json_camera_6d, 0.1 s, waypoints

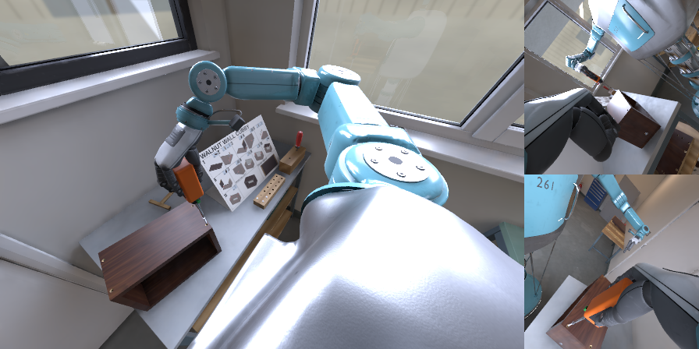R -175 21 409, -4 72 70, -70 48 -53, 37, tips 14 18 128, 22 70 129, 4 70 131. L -508 307 246, 12 40 91, -75 64 -18, 0, tips 21 -44 81, 17 -48 124, 6 -43 74. Base. Head -57 46. Camera 1479, 0 -70 -71
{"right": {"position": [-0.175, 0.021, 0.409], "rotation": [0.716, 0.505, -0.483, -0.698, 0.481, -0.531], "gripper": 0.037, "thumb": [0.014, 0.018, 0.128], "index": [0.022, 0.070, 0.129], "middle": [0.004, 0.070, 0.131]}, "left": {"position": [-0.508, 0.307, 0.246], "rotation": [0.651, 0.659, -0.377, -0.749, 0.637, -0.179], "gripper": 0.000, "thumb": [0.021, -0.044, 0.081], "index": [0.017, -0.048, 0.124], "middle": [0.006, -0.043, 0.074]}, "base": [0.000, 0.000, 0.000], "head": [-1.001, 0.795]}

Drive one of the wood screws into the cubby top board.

{"right": {"position": [-0.176, 0.026, 0.413], "rotation": [0.712, 0.507, -0.486, -0.701, 0.477, -0.530], "gripper": 0.021, "thumb": [0.014, 0.036, 0.126], "index": [0.021, 0.059, 0.126], "middle": [0.004, 0.058, 0.127]}, "left": {"position": [-0.508, 0.307, 0.246], "rotation": [0.652, 0.655, -0.383, -0.747, 0.640, -0.177], "gripper": 0.000, "thumb": [0.022, -0.045, 0.081], "index": [0.017, -0.047, 0.125], "middle": [0.007, -0.044, 0.074]}, "base": [0.000, 0.000, 0.000], "head": [-0.999, 0.796]}
